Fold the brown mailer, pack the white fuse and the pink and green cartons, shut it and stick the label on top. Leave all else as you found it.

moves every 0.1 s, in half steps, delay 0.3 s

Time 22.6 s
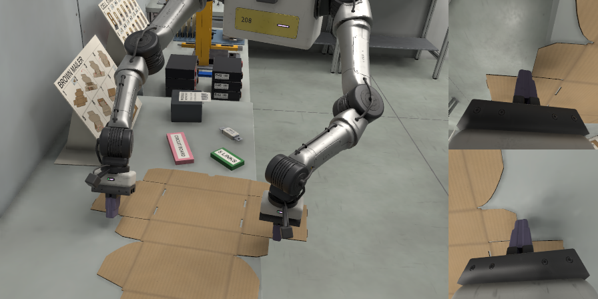C532 R441683458495590456401500511000e451611554 L543684445500600501402500522000e595624506

hold
hold
R499518499 L497520497
R500534497 L496536496499500501500
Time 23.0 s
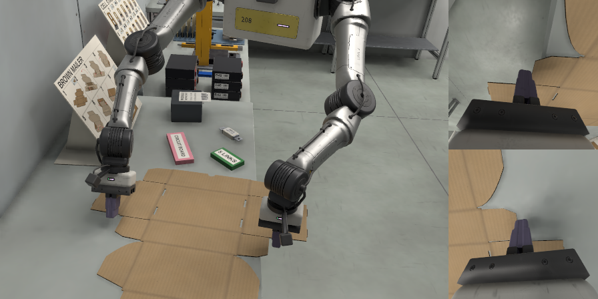C532 R442683458495590456401500511000e451611554 L543685441500600500402500522000e591622505

R513530498 L489530500
R520512497 L483510503
R511502497
R508500497 L492498500
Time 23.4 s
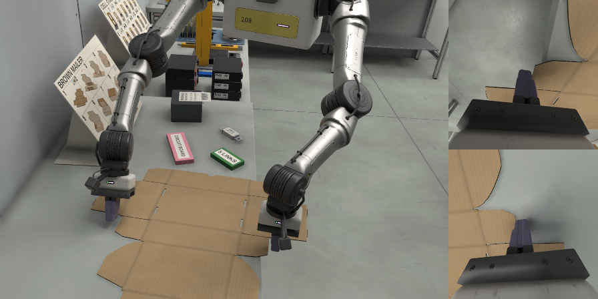C532 R441686457495590456401500511000e456613552 L542688441500600500402500522000e588623506

R510490498 L496490502
R510482498 L496480502499500501500
R507484498498500493500 L492480500486500509500
R507492498497500489500 L489488500474500516500
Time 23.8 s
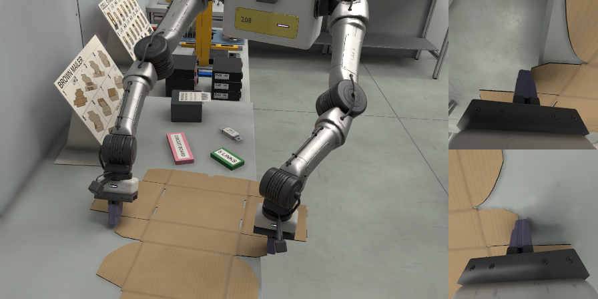C532 R443688457494590456401499511000e458614552 L541690441500600499402500521000e586622506

R508498500498500487500 L493494504470500521500e581532513
R510498501498502484500 L492492506471500522500
R511492497498506482500e494496500 L490488505481496523500
R511488497496510477500e490492502 L486484503495490526500
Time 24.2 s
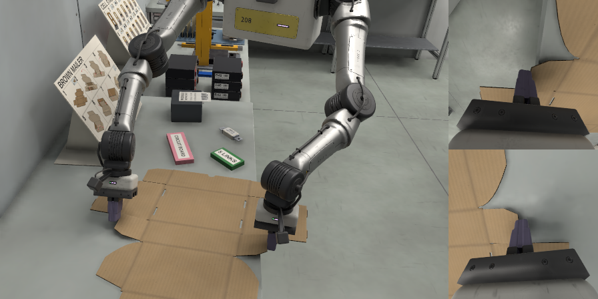C532 R443685457498589455401504511000e454613553 L540687441494599487402497520000e598627508

R514484497496512475500e486496503 L485486505505488527500
R517486499498514473500 L485486505506488525500
R521490498498508470500 L483490506507492528500
R524492498498502468500 L480490506507498531500
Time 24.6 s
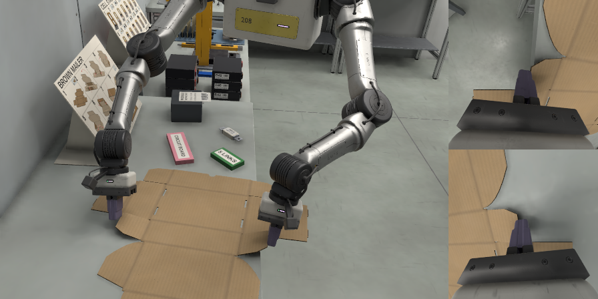C532 R444683457507588454403516516000e452612554 L539684441480595476403483516000e606630510

R528494496496500466500 L480492506505500532500
R531492496495500468500 L478492506504500531500
R537492496492494476500 L469490507501504523500
R549490494492490485500 L458490510498510514500
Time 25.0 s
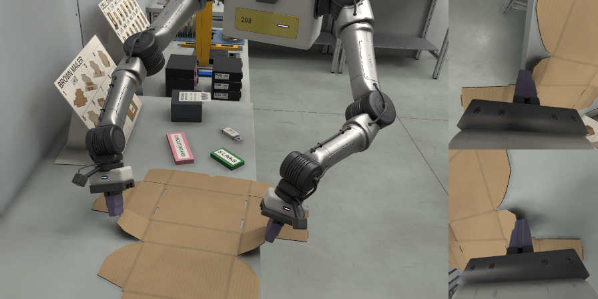C532 R446680457522585452409536521000e452613554 L536681442462590480408463511000e609632512

R561490491496492493500 L448488511497508509500
R555484491 L445484512
R558496491 L435492513
R563504491 L440502512
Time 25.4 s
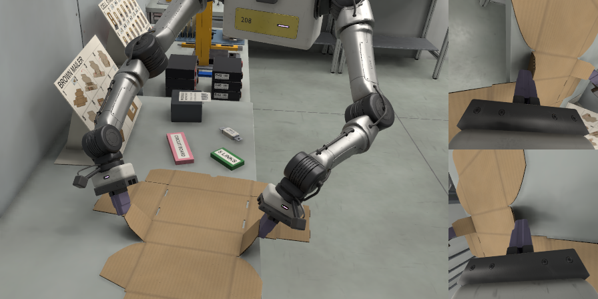C532 R454678456536578449415550515000e452614555 L530678443448584482414450514000e607634513

R562514490 L445514509
R556526490 L446526507
R545534493 L456534508
R532534498 L472534507
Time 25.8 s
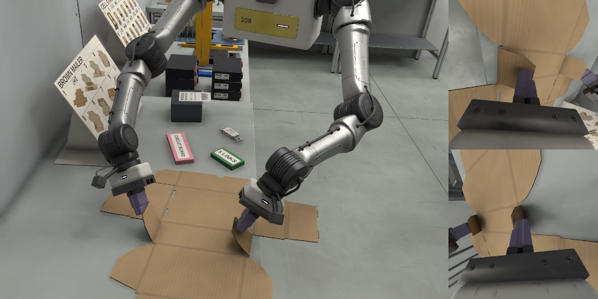C532 R464677454537578449414550515000e453615555 L519677445448583482415450515000e600633512

R520528497 L484530502
R514522497 L490522502
R507512498 L496512502
R501500499 L499500501
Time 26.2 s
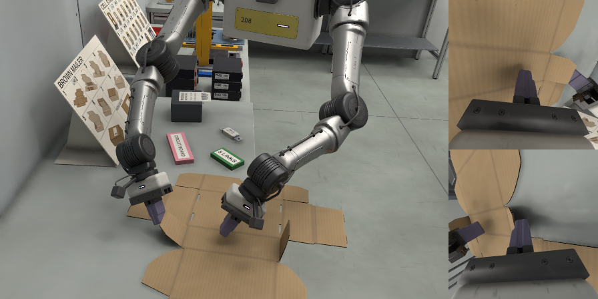C532 R474684452537578449414550514000e464618551 L509684447448583482415450515000e589634514

R497470500 L500470500
R499440499e424482519 L499440499
R496426502e420470518 L500424497
R495428509e427468522 L507428507
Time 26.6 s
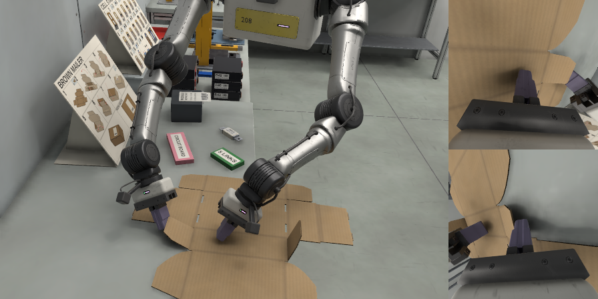C532 R475685452537578449415550515000e464618551 L508686447448583482415450515000e588634514

R491436524e422470531 L518434519
R480456556503498500500e408474545 L537456546501500496500e565504501
R466478586507498504500 L557478570503502491500
R455494609516494512500 L575494587507504484500
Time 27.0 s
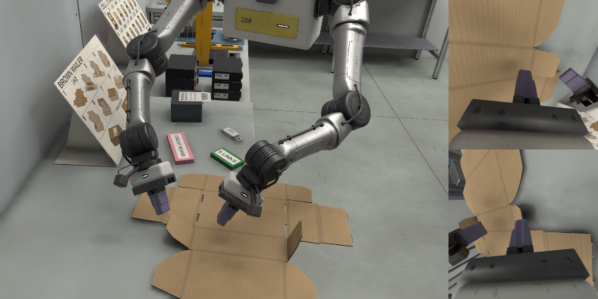C532 R474670453536578449414549515000e447612556 L509670447448583482415450515000e595632511

R454502619523492519500 L584504595509506476500
R451502619528490523500 L585504596509508470500
R450502620529490525500 L585504596509508467500
R450500620530490526500e445460553 L586504598510506469500
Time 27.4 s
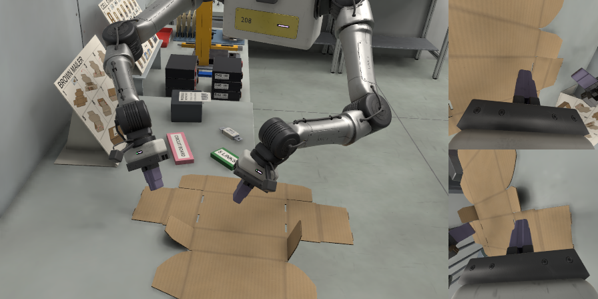C532 R467666472533584456411543516000e427606569 L522666463455588484411457515000e613635514

R450502620532490525500e453460550 L586504598510506469500e567488514
R455512603529490522500e466470539 L576514585509506470500
R466526577523492519500e481488526 L560526565508506474500
R479554549522492518500 L538554541508506477500
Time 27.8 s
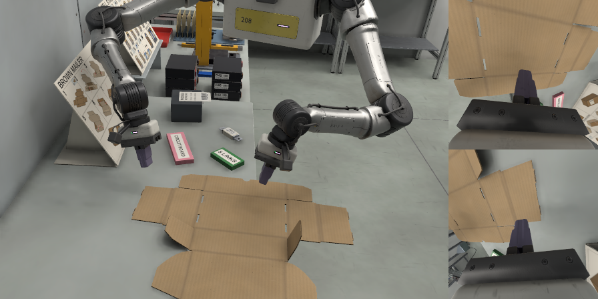C532 R458666494520594473405526517000e418600578 L538666480472595490405474517000e625634517

R488578524523492519500 L520580519508506477500
R495580509519494515500 L509580505507504481500
R497558503510498510500 L503560500505502489500
R497534503 L500534500
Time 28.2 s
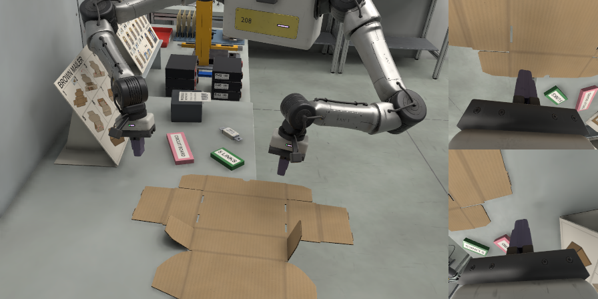C532 R451672511507599491401509514000e413598584 L550671494490599496402491520000e633634520

R499514501
hold
L500500500
hold
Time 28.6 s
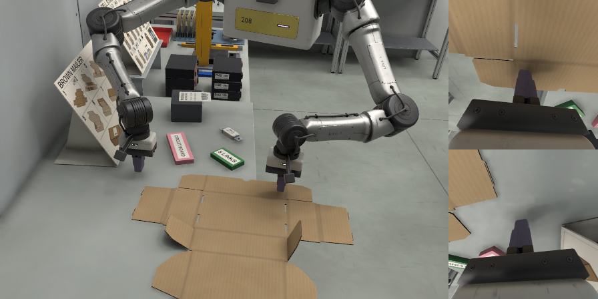C532 R450685512500600500401500512000e418604579 L551685495499600500402499521000e629637522

hold
hold
hold
hold
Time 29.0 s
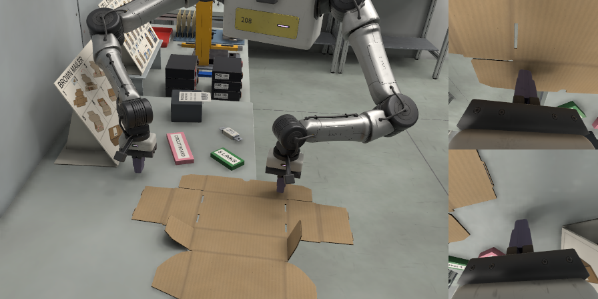C532 R450685512500600500401500512000e419604579 L552685495499600500402499521000e629638522

R508492471497500500500 L530498498499498499500
R517484439492500500500 L562496495499496499500
R531484403477498504500e539498449 L582496492500494500500
R537492381465498505500e548504446 L580496490500492500500
R536494372456500506500e555512447 L573496492500492500500
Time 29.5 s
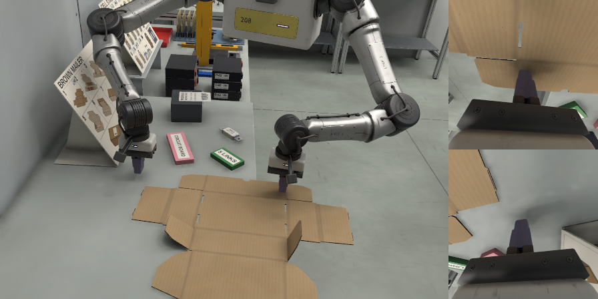C532 R451683506500600497401500512000e421604576 L557685495500600499402500520000e635636523

R533494372455500504500e559518452 L568498492500492500500
R536492372456500506500e568518448 L555504494501494499500
R536494374459500505500e578520447 L539512496501496499500
R531504392475500504500 L520522497500496500500
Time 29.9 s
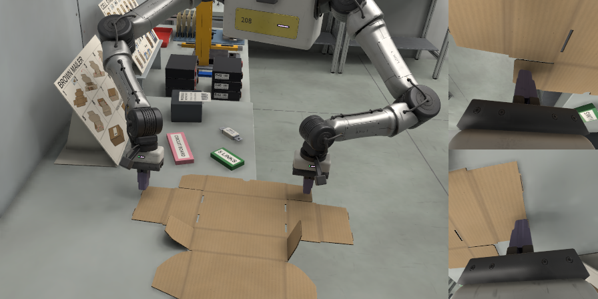C532 R459682481497595470401500511000e432606564 L573684493500600499401500515000e648631527

R523514414 L508530500
R517528447 L501532501
R508536477 L499524499
R500528503 L489514495
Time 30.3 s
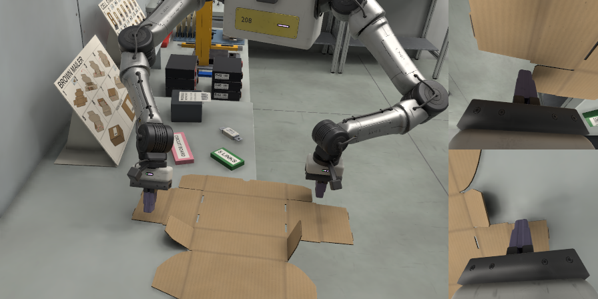C532 R465682458495588454401500511000e451610553 L579688492500600500401500512000e651630529

R496512513 L481506491
R489502512 L476500491
R482500508 L476498496
R473500508501502501500 L475500501
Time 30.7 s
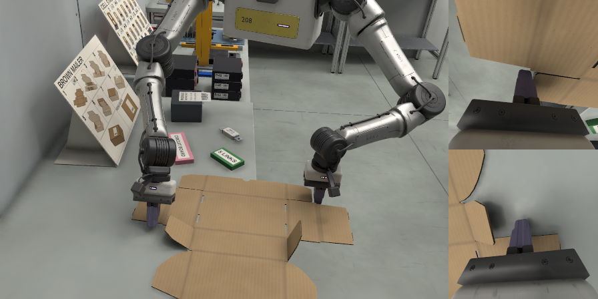C532 R466687456494588453401500511000e458614552 L577692491500600500401500512000e648632529

R466502510504502501500 L469500504500502500500
R455500513504502501500 L458500504
R448500514503504503500 L452500504500502500500
R444500516503504503500 L446500504500502500500
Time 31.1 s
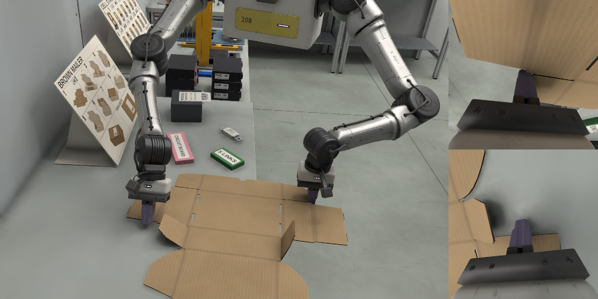C532 R461687458493589454401499512000e454613553 L571692491500600500401500512000e644634527

R445500514503504503500 L448500506500502500500
R447500516503502503500e476492508 L448500506500504500500
R447500516503502503500 L448500506
R444500516503504503500 L446500504500502500500
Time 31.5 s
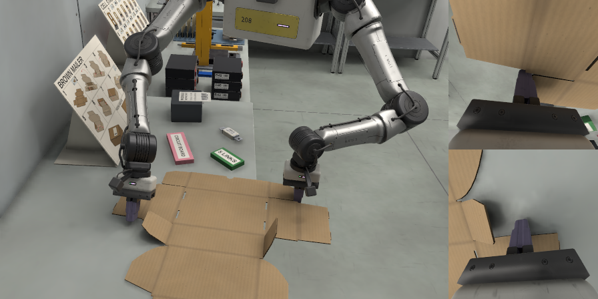C532 R450687461491589456401497515000e449613556 L561692492500600500401500514000e635638525

R448500514500504503500 L451500506500502500500e460506487
R466500510 L469500504
R487500502 L493500502
R501500493 L509500505
